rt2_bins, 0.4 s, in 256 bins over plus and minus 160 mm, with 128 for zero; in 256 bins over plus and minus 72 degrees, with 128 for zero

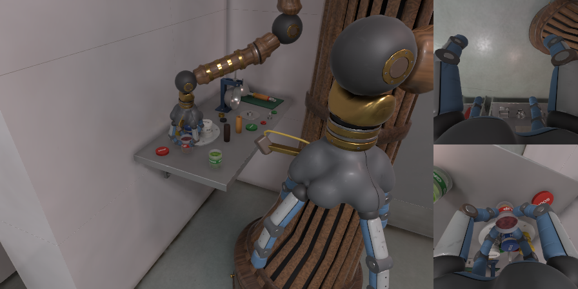R 420 -326 74, -1 -21 -98, 27 -94 20, 48, tips 0 -33 178, 36 -1 178, 0 35 178, -31 -1 178. L 398 517 361, 0 0 -100, 0 -100 0, 195, tips 0 110 179, 110 0 179, 0 -110 179, -110 0 179. Base. Camera 657 767 733, -27 -80 -53, -95 33 -1

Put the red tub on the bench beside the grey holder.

0 127 126 119 131 126 128 211 128 128 128 128 128 128 128 128 128 128 128 128 128 128 128 128 128 128 0 128 128 128 128 128 128 128 128 128 128 128 128 128 128 128
